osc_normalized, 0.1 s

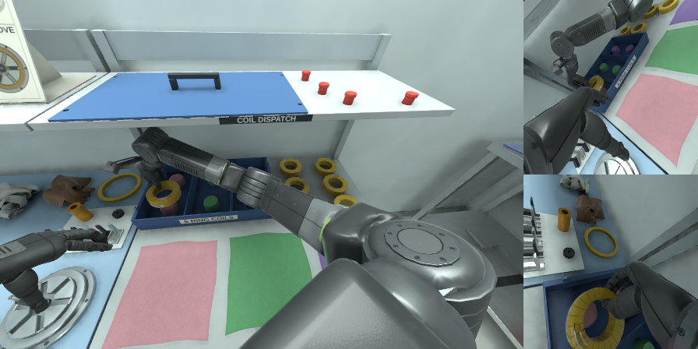R 627 15 112, -10 3 -99, 95 29 -9, 14, tips 15 32 124, 21 61 126, 5 60 125, -13 56 122, -28 56 110. L 371 185 203, 0 0 -100, -53 85 0, 96, tips 15 12 123, 21 -106 124, 4 -106 125, -13 -107 122, -28 -104 102. Base. Head -35 44. Camera 79 -45 592, 56 -42 -71, -58 -82 2

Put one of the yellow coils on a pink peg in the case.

[-0.001, -0.001, -0.051, 0.000, 0.000, 0.000, 0.99, 0.000, 0.000, 0.000, 0.000, 0.000, 0.000, 0.000, 0.000, 0.000, 0.000, 0.000, 0.000, 0.000, 0.000, 0.000, 0.000, 0.000, 0.000, 0.000, 0.000, 0.000, -1.00, 0.000, 0.000, 0.000, 0.000, 0.000, 0.000, 0.000, 0.000, 0.000, 0.000, 0.000, 0.000, 0.000, 0.000, 0.000, 0.000, 0.000, 0.000, 0.000, 0.000]
